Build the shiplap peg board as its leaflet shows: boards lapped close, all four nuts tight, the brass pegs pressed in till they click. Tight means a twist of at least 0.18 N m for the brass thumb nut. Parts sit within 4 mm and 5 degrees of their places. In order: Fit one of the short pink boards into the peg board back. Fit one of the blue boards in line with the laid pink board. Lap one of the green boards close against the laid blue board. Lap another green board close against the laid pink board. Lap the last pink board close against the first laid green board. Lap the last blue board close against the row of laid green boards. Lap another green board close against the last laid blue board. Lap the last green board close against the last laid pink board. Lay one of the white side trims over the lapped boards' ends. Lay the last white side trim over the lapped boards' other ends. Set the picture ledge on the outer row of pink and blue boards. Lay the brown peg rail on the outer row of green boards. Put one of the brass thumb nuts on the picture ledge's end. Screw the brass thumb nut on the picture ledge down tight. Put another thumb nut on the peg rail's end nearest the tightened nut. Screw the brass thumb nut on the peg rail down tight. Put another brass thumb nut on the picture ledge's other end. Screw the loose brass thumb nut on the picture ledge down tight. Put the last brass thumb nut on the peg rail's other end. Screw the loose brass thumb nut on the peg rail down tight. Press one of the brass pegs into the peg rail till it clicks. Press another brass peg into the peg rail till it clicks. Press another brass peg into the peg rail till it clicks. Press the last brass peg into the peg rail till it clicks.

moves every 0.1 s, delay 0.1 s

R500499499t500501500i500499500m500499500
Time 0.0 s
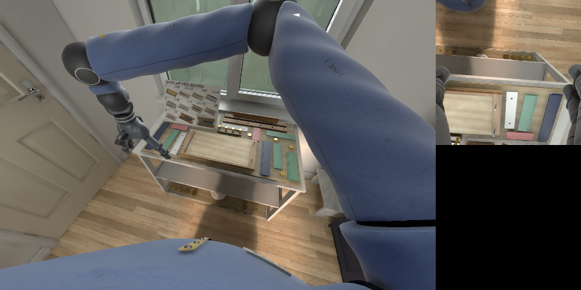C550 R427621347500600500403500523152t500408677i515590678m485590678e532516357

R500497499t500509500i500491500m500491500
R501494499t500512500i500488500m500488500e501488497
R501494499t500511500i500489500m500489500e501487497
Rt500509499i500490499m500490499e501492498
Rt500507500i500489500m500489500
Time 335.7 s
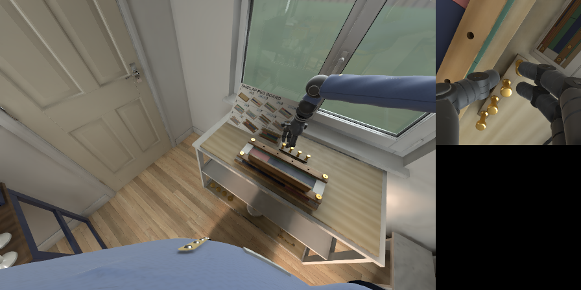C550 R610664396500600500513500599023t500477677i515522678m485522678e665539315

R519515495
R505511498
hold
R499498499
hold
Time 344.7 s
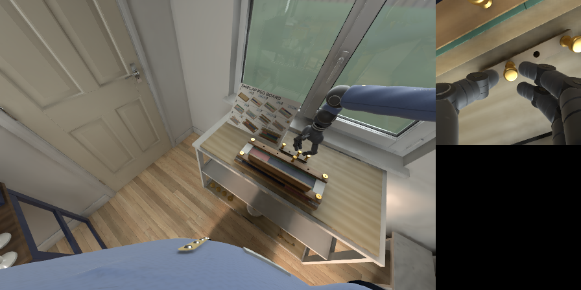C550 R628671387500600499460501592024t500476676i515523678m485523678e676539301

R499508499t500504500i500495500m500496500
R499505499t500505500
Ri500495500m500496500
Rt500505500i500494500m500496500
Rt500505500i500494500m500496500
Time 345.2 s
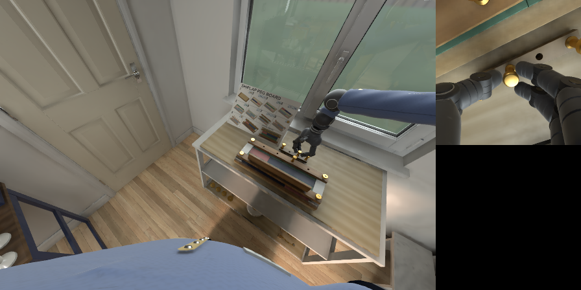C550 R628674387500600499460501592016t500481676i515518678m485519678e675541302

Rt500502500i500499499m500496500
Rt500499500i500500499m500496500
Rt500502499i500497499m500499500
Rt500511496i500490497m500495498
R499496499t500518493i500486495m500490496
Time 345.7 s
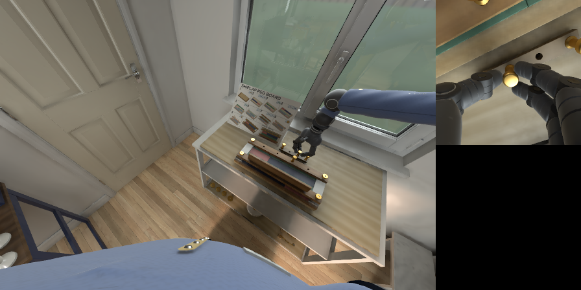C550 R628674387500600499460501592012t500481677i515516678m485516678e675541302

R499493499t500517493i500486495m500489495e499496501
R499489499
R498486499
R499481499
R499476497t500517492i500485494m500488495
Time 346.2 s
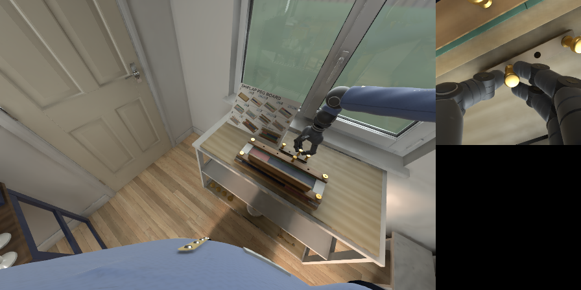C550 R628670387500600500460500592009t500484676i515515678m485515677e676539301

R499470486t500519491i500483493m500486494
R499468473t500521490i500481492m500484493e512486478
R500476458e518490467
R499489449e520499463
R500498447e519505463
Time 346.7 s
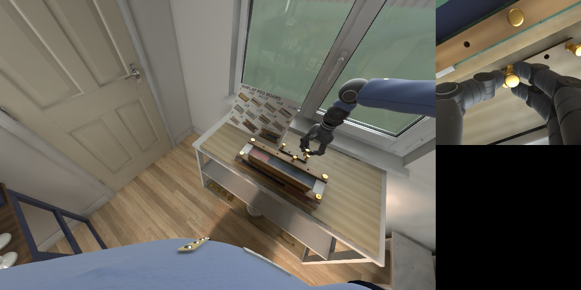C550 R628657374500600500460500592008t500485676i515515678m485515677e681532291

R500499453e517503465
R499504467e510505478
R498507481
R498505492
R499501497
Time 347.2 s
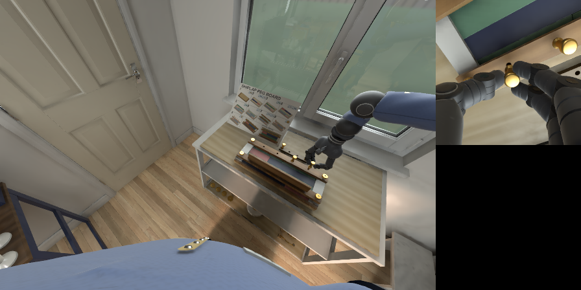C550 R628660357500600500460500592008t500485676i515515678m485515677e688534277

hold
hold
R500500498501500502500
R500501498503500503500
R500502498
